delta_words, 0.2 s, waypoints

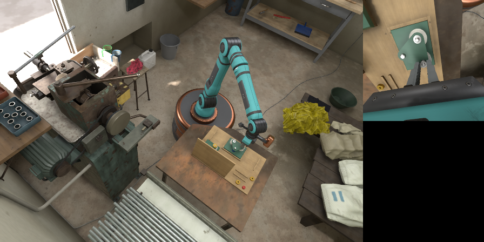R 559 1193 668, 0 100 0, 59 0 80, 17. Base. Camera 2077, 10 82 56, 99 -13 0

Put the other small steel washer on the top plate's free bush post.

R down 5 close 3
